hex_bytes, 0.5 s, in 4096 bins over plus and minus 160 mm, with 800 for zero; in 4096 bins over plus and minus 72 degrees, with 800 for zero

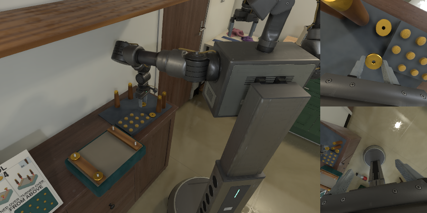R 450 390 1104, 0 100 0, 99 0 13, 110. L -61 900 1111, 0 100 0, -51 0 -86, 43. Base. Camera 970, 4 64 77, 100 -6 0

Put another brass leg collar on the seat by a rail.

800800800800800800000854D046797FC7FEA2EB3A800800800
